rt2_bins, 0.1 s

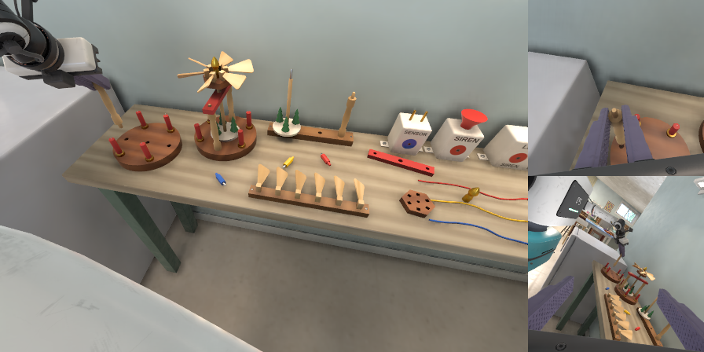R 327 -279 264, 8 99 -7, 90 -4 43, 128. L 466 606 188, 59 42 -69, 58 -81 0, 19. Base. Head 24 49. Camera 141 32 466, 60 27 -75, 41 -91 0

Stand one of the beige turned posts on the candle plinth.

0 128 128 128 128 128 128 0 127 129 121 128 128 129 255 128 128 128 128 128
